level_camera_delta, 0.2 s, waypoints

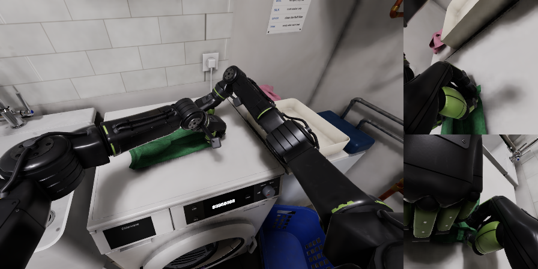R 1 450 555, -7 99 7, -97 -5 -23, 7, tips 15 40 121, 21 60 124, 4 64 124, -12 61 122, -28 63 109. L 41 450 463, -7 98 21, -79 7 -60, 4, tips 16 -42 121, 21 -60 123, 4 -63 124, -12 -61 122, -28 -63 109. Base. Head -18 42. Camera 1316, 0 67 74, 100 0 0

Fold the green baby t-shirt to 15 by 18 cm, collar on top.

R499501499500500500496t501503499i500498499m500498501r500500500l500500500 L498501499500500500496t500498499i500502500m500501500r500501500l500500500 B500500500
